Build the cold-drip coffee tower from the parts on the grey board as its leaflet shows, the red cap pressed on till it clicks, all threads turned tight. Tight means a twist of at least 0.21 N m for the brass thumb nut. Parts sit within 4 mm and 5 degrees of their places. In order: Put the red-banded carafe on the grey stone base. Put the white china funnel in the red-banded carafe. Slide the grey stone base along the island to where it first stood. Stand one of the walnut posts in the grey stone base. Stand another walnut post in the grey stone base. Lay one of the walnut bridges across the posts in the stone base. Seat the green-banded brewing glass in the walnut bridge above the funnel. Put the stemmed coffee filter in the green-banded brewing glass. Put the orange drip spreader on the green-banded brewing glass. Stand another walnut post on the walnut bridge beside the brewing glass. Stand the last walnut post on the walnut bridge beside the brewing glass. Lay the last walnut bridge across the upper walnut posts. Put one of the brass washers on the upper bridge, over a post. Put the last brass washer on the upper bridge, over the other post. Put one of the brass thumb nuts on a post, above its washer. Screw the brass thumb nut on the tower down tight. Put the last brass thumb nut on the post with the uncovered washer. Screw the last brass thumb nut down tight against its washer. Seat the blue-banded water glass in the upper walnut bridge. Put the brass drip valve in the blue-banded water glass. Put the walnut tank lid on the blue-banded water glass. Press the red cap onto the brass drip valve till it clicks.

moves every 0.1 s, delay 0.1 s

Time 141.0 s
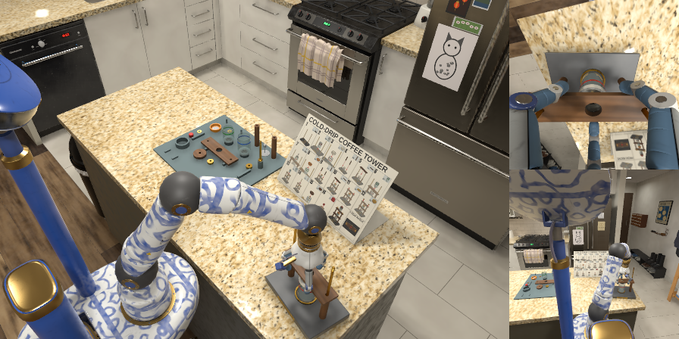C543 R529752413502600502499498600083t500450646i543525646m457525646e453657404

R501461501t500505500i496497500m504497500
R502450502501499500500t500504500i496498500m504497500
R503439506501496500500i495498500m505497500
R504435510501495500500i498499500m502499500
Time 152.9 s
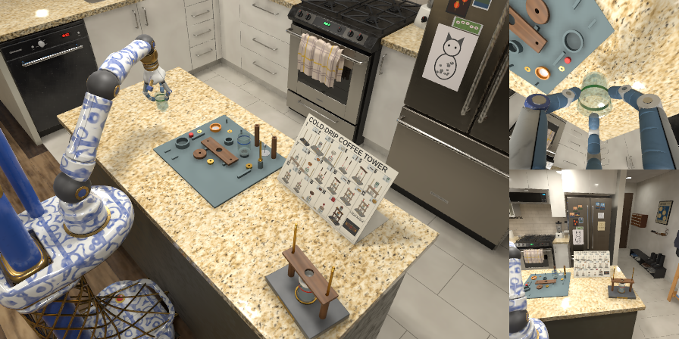C543 R393731620505599516414497551047t500470646i528516646m472516646e375666530

R437476511500483500500
R437476511500483500500
R438476511500484501500
R437476512500486501500
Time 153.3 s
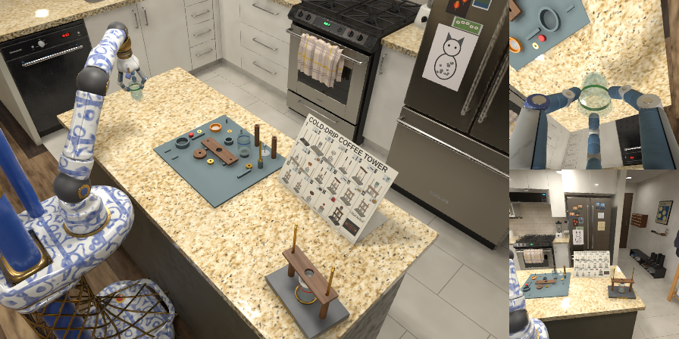C543 R367720625502599516404497528047t500470646i528516646m472516646e366666534

R438476511500487500500m515494495
R443478510500489500500
R450481509501491501500
R463486506501494501500
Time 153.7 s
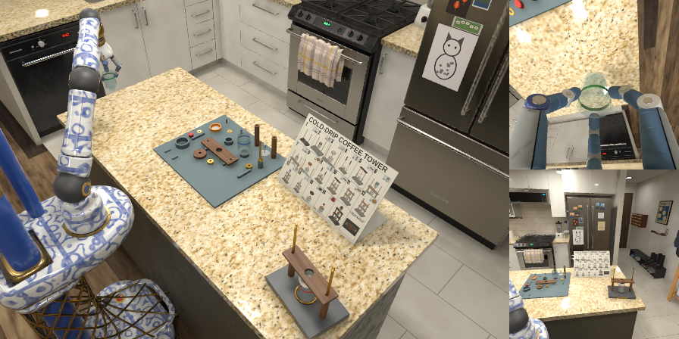C543 R341710629498599516400497509047t500470646i528516646m473516646e355671542

R475490504501496500500
R487495502
hold
R500499500
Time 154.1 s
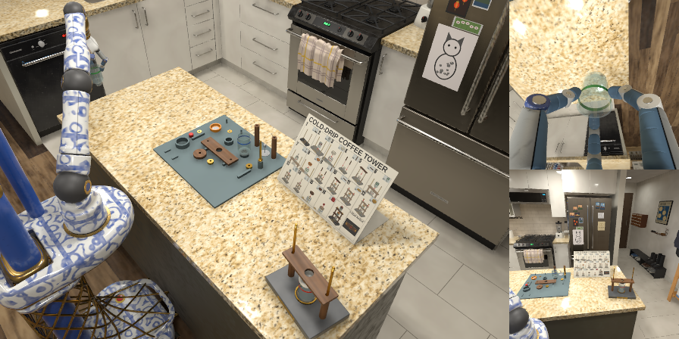C543 R329706632497599516400497502046t500470646i528516646m473516646e347675548

Ri485494495m514493495
hold
hold
hold
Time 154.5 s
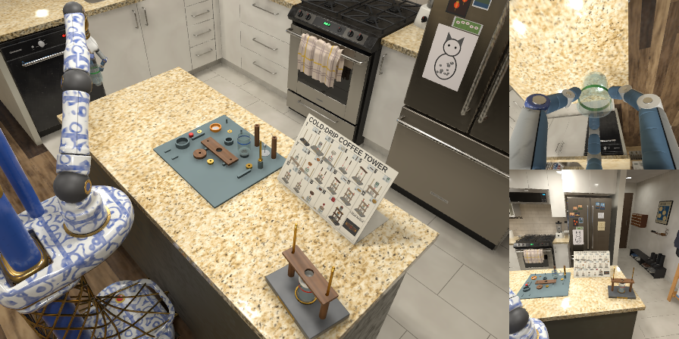C543 R329706632497599517400497503046t500470646i528516646m472516646e346675548

hold
B499498501
B498495502
B497491504
B496488505
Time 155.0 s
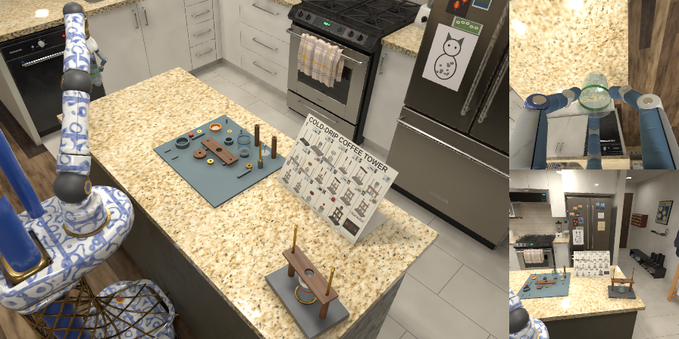C543 R329706631497599516400497502046t500470646i528516646m472516646e347675547

B495486506
B493483507
B492480509
B492477510
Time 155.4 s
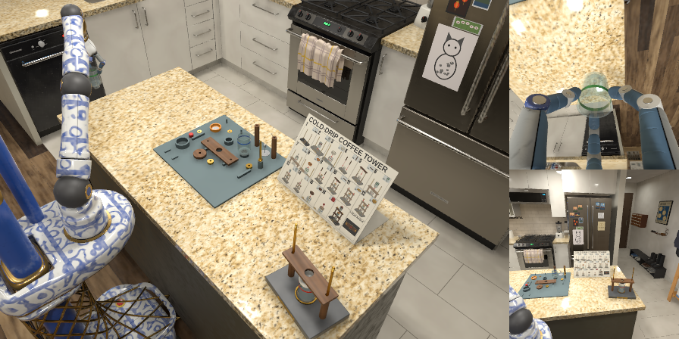C543 R328706626497599516400497501046t500470646i528516646m472516646e348675541

B491474511
B490471512
B489469514
B488466515
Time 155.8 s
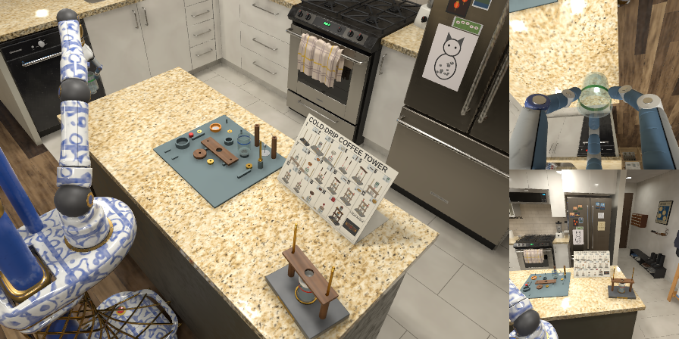C543 R328706614496599516400497497046t500470646i528516646m472516646e350675531

B487463516
B486461516
B485459517
B485457519
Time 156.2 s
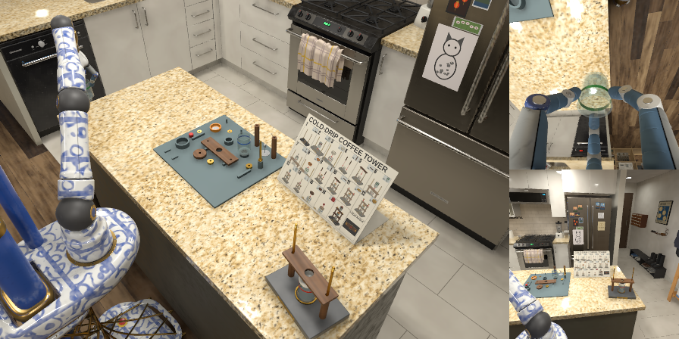C543 R328706599495599516400497493046t500470646i528516646m472516646e353675517

B484455520
B483453520
B483451521
B483449522
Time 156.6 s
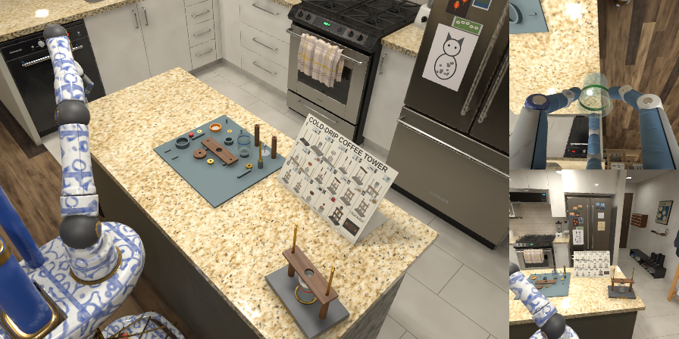C543 R328706580495599516401497487046t500470646i528516646m472516646e358675500

B482447522
B481446523
B480445524
B480443524
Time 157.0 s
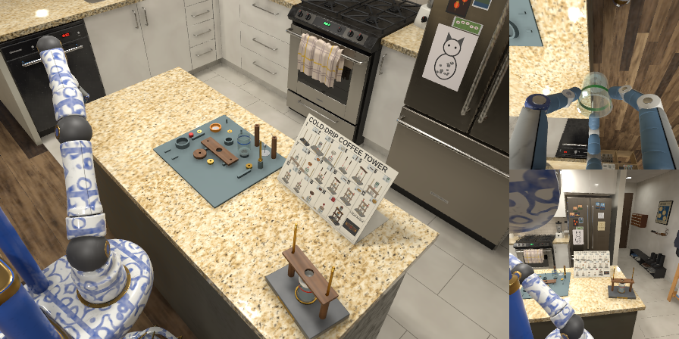C543 R330706561494599516402497482046t500470646i528516646m472516646e366675480

B480442525
B480441525
B479441525
B479440526
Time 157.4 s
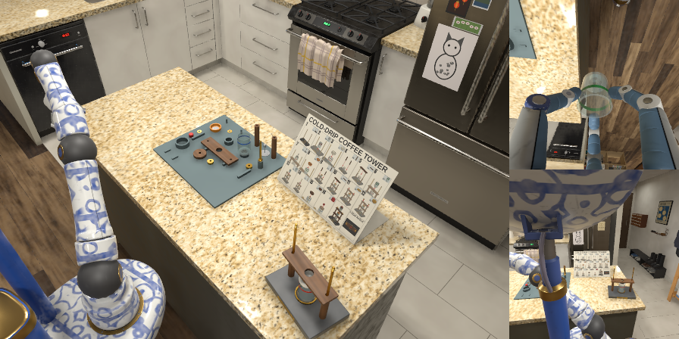C543 R335706534492599515404497474046t500470646i528516646m472516646e375675459

B479439526
B479439526
B479439526
B479439526
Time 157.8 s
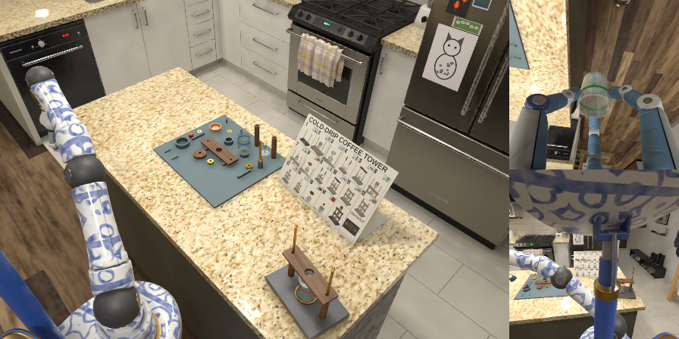C543 R341706509491599514406497467046t500470646i528516646m472516646e387675437

B479439526
Rt500510496i486493495m515494495 B479439526
B479440526
B479440526
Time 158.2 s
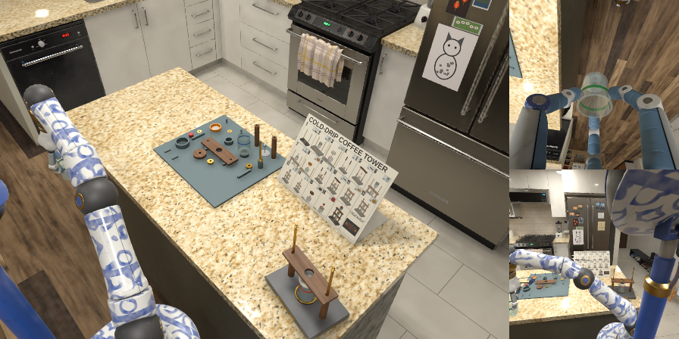C543 R348706487490599514408497460046t500470646i528516646m472516646e401675416

B480441525
B480442525
B480443524
B480444524
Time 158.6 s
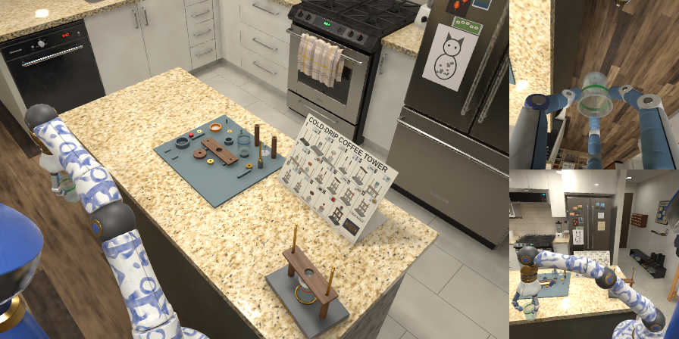C543 R358706461489599513412497453046t500470646i528516646m473517646e415675397

B481445523
B482447523
B482448522
B482450522
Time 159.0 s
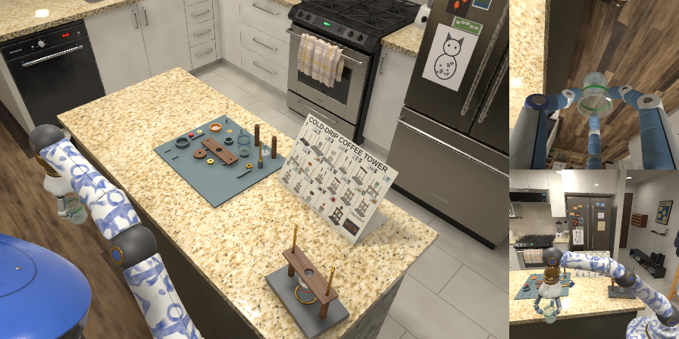C543 R367706443488599512415497448046t500470646i528516646m473517646e430675380

B483452521
B484454520
B484455519
B485457518
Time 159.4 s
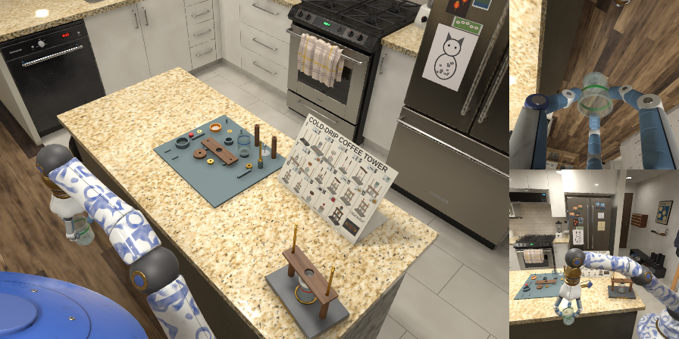C543 R379706423488599511419497442046t500470646i528516646m473517646e444675366

B486460517
B487463516
B487465515
B488467514
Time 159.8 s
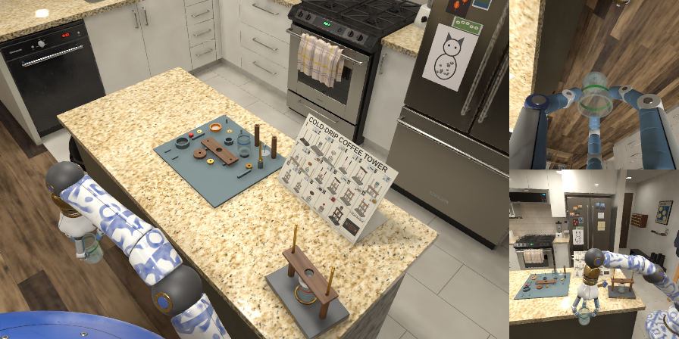C543 R388706408487599511422497438046t500470646i528516646m473517646e456675355

B489470513
B490473512
B491476510
B492478509
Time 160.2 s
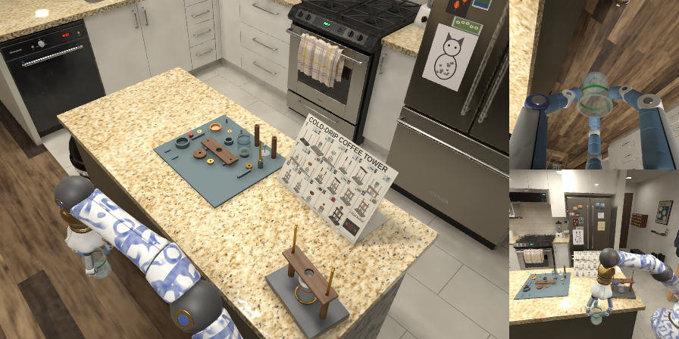C543 R396706398487599510424497435046t500470646i528516646m473517646e465675347

B494481508
B495484507
B495487506
B496490504
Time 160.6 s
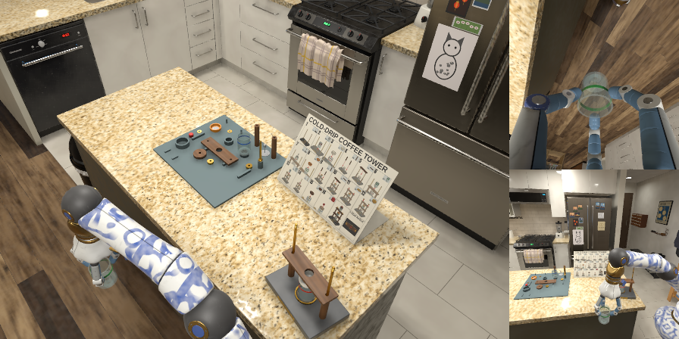C543 R401706392486599510426497433046t500470646i528516646m473517646e472675343

B497493503
Rt500509497i485494495m514493496 B498496502
B500497501
B502496502
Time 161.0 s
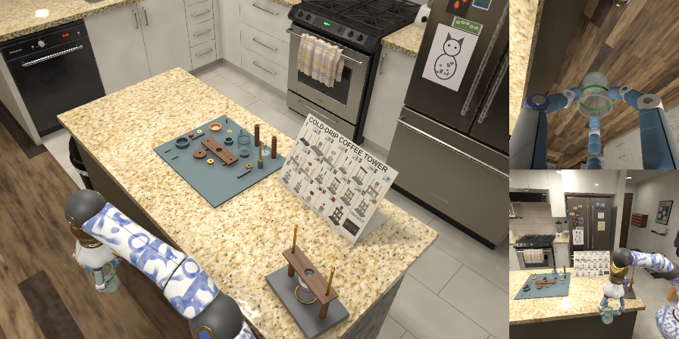C543 R403706389486599510427497432046t500470646i528516646m473517646e474675341

B503492504
B505487507
B507482510
B509477512
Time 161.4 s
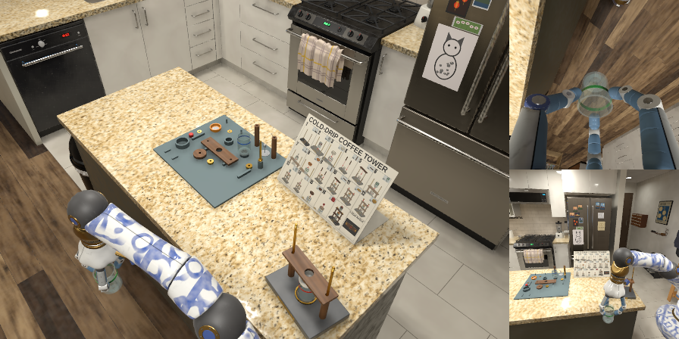C543 R405706388486599510427497431047t500471646i527517646m472517647e477675341

B511471514
B513466517
B514462520
B516458522
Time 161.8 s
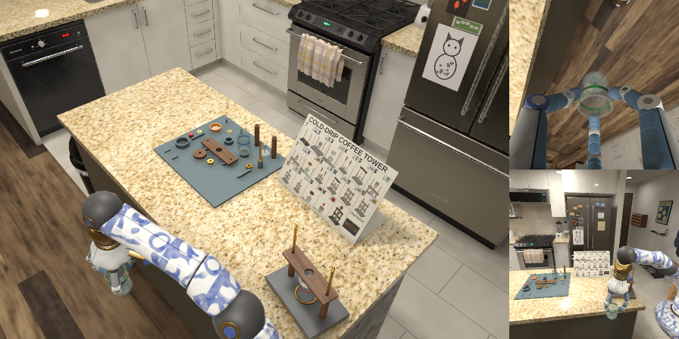C543 R411706387486599509430497429047t500471646i527517646m472517647e486675343

B518454524
B520450526
B521447528
B523443530
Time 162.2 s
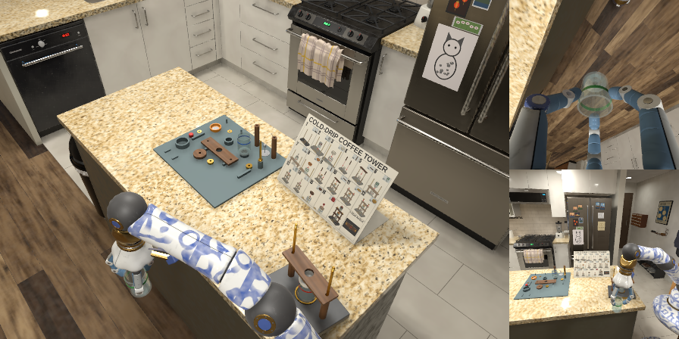C543 R425706386485599508435497424047t500471646i527517646m472517647e501675347

B524440531
B525438532
B526436534
B527433535
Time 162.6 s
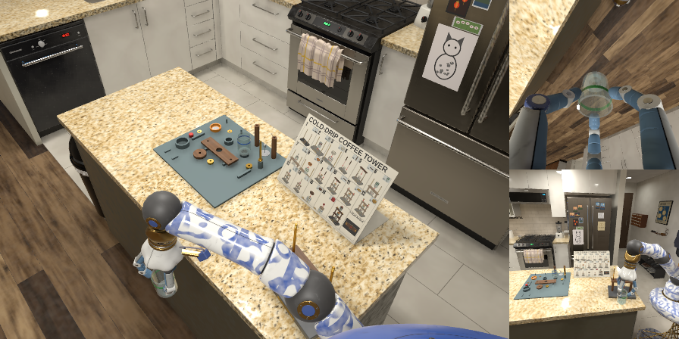C543 R441706386485599507442497418047t500471646i527517646m472517647e521675354

B528431536
B528430537
B528429537
B529428537
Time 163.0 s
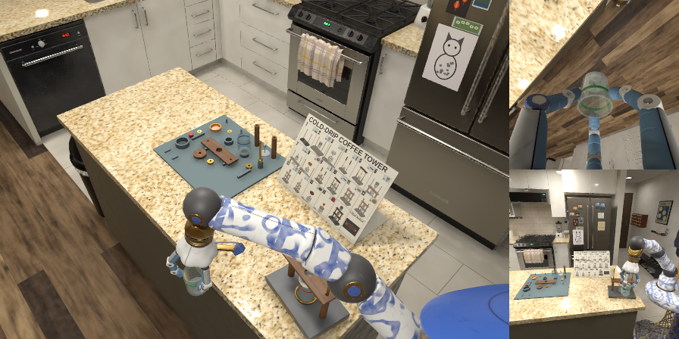C543 R460706387484599505451497413047t500471646i527517646m472517647e542675364

B529428537
B529428538
B529429537
B529430537
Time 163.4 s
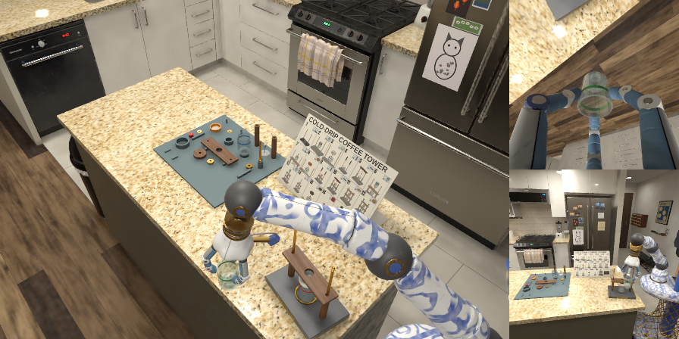C543 R479706391483599503461497408047t500471646i527517646m472517647e564675376

Ri485492495m516493495 B528431536
B527432535
B526434534
B526436533
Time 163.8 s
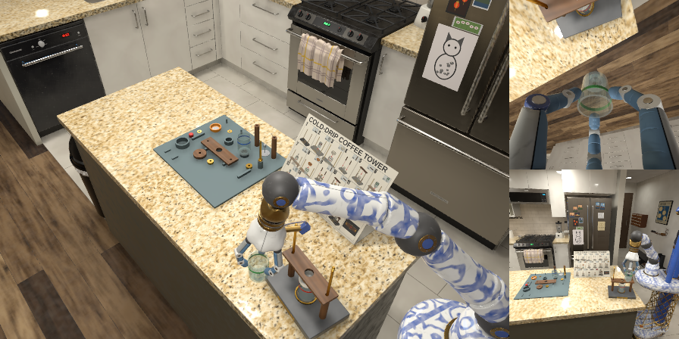C543 R498706396483599502471497404047t500470646i528517646m472517647e583675391

B525439532
B523442531
B522445529
B520448527
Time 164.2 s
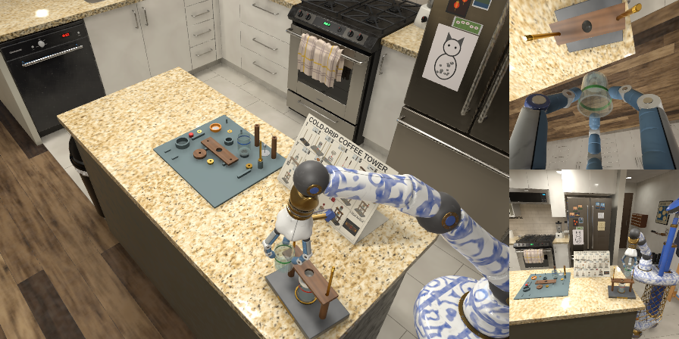C543 R513706403483599500480497402046t500470646i528516646m473517647e599675405

B519453524
B517457523
B515461521
B513464518
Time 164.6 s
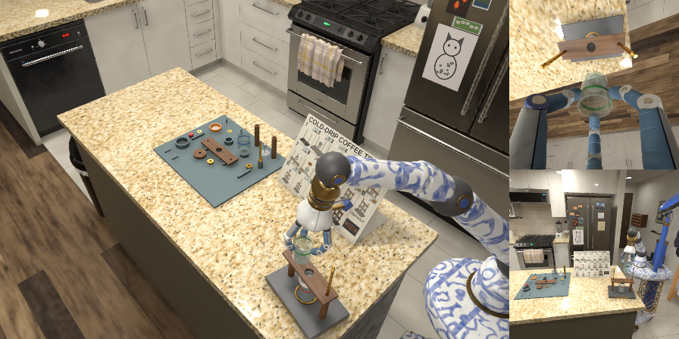C543 R525706409483599499488497401046t500470646i528516646m473517647e610675418

B512469515
B510474513
B508479511
B506484509
